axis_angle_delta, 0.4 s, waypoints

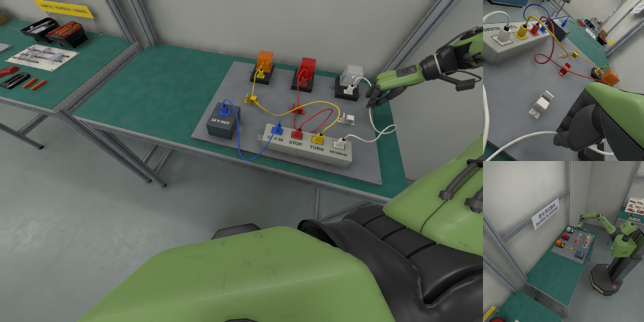R 473 -539 54, 9 -3 -100, 44 90 1, 0, tips 16 38 125, 17 51 125, 7 44 65, -10 42 57. Base. Camera 115 -12 448, 48 -9 -87, -18 -98 0

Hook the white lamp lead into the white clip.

position: 0.9 5.4 0.4; rotation: 0.52 0.40 -0.75 15.4; thumb: 0.0 0.9 -0.3; index: 0.1 -0.8 -0.3; middle: 0.0 0.0 0.0; ring: 0.0 -0.1 0.0
base: 0.0 0.0 0.0
